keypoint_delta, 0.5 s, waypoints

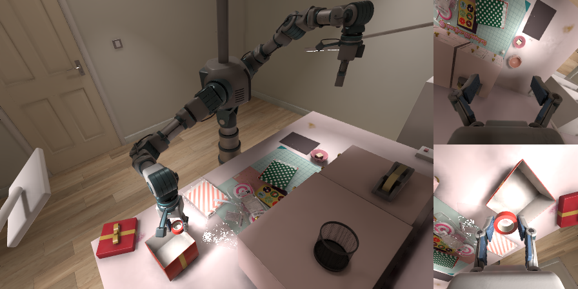R -192 649 418, 0 100 0, -100 0 5, 45. L 435 340 795, 0 100 0, 49 0 87, 96. Base. Camera 817, -5 60 80, 100 9 0

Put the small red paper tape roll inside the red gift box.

R462525493487500497508499500 L500500500 B500500500
